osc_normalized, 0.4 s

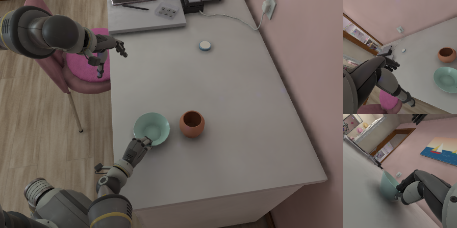R 511 -128 40, 71 5 -70, 69 8 72, 0, tips 10 32 104, 19 43 106, 1 45 105, -11 49 101, -23 40 92. L 561 -6 318, 0 0 -100, -100 0 0, 81, tips 13 10 103, 18 -89 104, 3 -90 105, -11 -90 102, -24 -88 86. Camera 239 -457 898, 42 32 -85, 59 -80 -1

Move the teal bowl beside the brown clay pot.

[0.001, -0.001, 0.006, 0.000, 0.000, 0.000, 0.93, 0.001, -0.026, 0.000, -0.002, 0.028, 0.002, -0.008, 0.029, 0.003, -0.001, 0.028, 0.002, 0.000, 0.027, 0.000, 0.000, 0.000, 0.000, 0.000, 0.000, 0.000, -1.00, 0.000, 0.000, 0.000, 0.000, 0.000, 0.000, 0.000, 0.000, 0.000, 0.000, 0.000, 0.000, 0.000, 0.000, 0.000]
